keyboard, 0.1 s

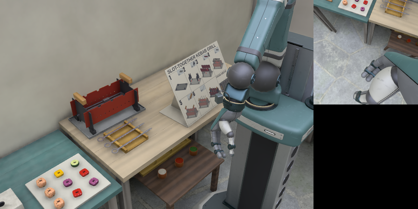R 191 699 709, 12 67 -73, -42 70 57, 35, tips 15 22 124, 21 72 125, 4 72 125. Base. Camera 1042, -1 59 81, 100 2 0

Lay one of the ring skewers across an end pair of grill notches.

B 9 0 0.0
